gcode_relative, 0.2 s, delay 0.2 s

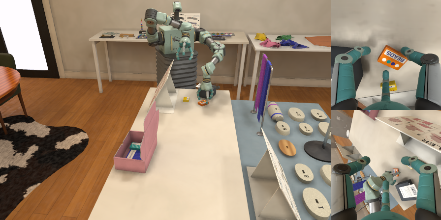R 484 -102 349, 62 -30 -72, -65 31 -69, 80, tips 0 -48 147, 41 24 146, -41 24 147. L 601 33 34, -1 0 -100, 98 -22 -1, 78, tips 0 47 147, 41 -24 147, -41 -24 147. Base. Camera 2232 -765 942, -84 25 -48, 29 96 -2

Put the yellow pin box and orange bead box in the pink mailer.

T1 G91 G1 X-0.4 Y0.5 Z0.2 A0.0 B0.0 C0.0 S80.5
T2 G91 G1 X0.1 Y0.8 Z-0.3 A0.0 B0.0 C0.0 S59.2
T2 M100 (thumb) 0.0 -4.5 -1.0
T2 M100 (index) -6.8 3.1 -1.0
T2 M100 (middle) 6.6 2.6 -1.0
